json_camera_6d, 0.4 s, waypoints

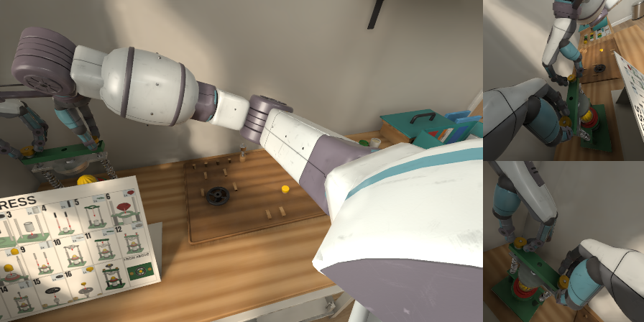R -410 -61 587, -1 75 66, -50 -57 65, 36, tips 21 30 153, 34 86 155, 9 86 154. L -550 -37 554, -1 75 66, -69 47 -55, 25, tips 23 -32 154, 34 -77 154, 9 -77 154. Base. Head -52 42. Camera 638, 0 -75 -67
{"right": {"position": [-0.410, -0.061, 0.587], "rotation": [-0.866, 0.324, -0.380, -0.499, -0.572, 0.651], "gripper": 0.036, "thumb": [0.021, 0.030, 0.153], "index": [0.034, 0.086, 0.155], "middle": [0.009, 0.086, 0.154]}, "left": {"position": [-0.550, -0.037, 0.554], "rotation": [0.724, 0.461, -0.513, -0.689, 0.472, -0.550], "gripper": 0.025, "thumb": [0.023, -0.032, 0.154], "index": [0.034, -0.077, 0.154], "middle": [0.009, -0.077, 0.154]}, "base": [0.000, 0.000, 0.000], "head": [-0.907, 0.726]}

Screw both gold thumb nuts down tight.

{"right": {"position": [-0.411, -0.060, 0.584], "rotation": [-0.866, 0.325, -0.380, -0.500, -0.573, 0.650], "gripper": 0.036, "thumb": [0.020, 0.030, 0.153], "index": [0.034, 0.087, 0.155], "middle": [0.009, 0.087, 0.155]}, "left": {"position": [-0.552, -0.036, 0.553], "rotation": [0.983, 0.127, -0.131, -0.183, 0.648, -0.740], "gripper": 0.022, "thumb": [0.021, -0.034, 0.153], "index": [0.034, -0.076, 0.154], "middle": [0.009, -0.077, 0.154]}, "base": [0.000, 0.000, 0.000], "head": [-0.907, 0.726]}
